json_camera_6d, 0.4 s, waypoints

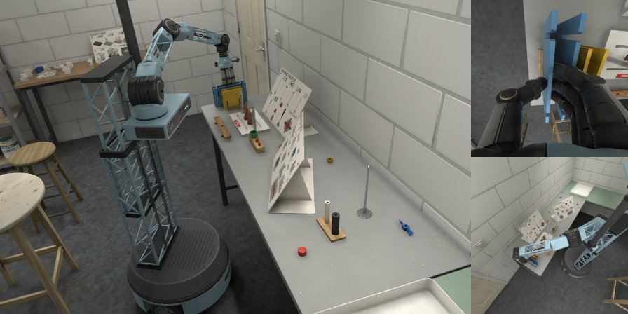R -51 -488 2512, 14 91 39, 24 35 -91, 4, tips 0 -16 176, 30 13 178, 0 12 178, -30 12 179. Base. Camera 1034, -11 -85 -52
{"arm": {"position": [-0.051, -0.488, 2.512], "rotation": [0.960, -0.223, 0.171, 0.242, 0.349, -0.905], "gripper": 0.004, "thumb": [0.000, -0.016, 0.176], "index": [0.030, 0.013, 0.178], "middle": [0.000, 0.012, 0.178], "ring": [-0.030, 0.012, 0.179]}, "base": [0.000, 0.000, 0.000]}

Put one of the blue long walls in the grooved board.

{"arm": {"position": [-0.051, -0.491, 2.512], "rotation": [0.960, -0.223, 0.170, 0.242, 0.349, -0.905], "gripper": 0.000, "thumb": [0.000, 0.005, 0.167], "index": [0.030, 0.002, 0.174], "middle": [0.000, 0.002, 0.174], "ring": [-0.030, 0.002, 0.174]}, "base": [0.000, 0.000, 0.000]}
